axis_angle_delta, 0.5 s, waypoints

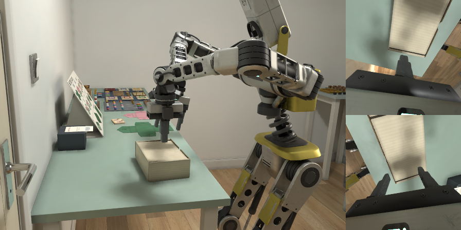R 449 -16 150, 20 -1 -98, 98 1 20, 76. L 497 125 148, 0 0 -100, -100 -3 0, 0. Base. Camera 761 1150 497, -27 -93 -25, -96 27 3

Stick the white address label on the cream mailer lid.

right position: 9.9 -12.9 1.4; rotation: -0.02 -0.99 -0.13 17.2; gripper: 9.1
left position: 0.0 0.0 0.0
base: 0.0 0.0 0.0
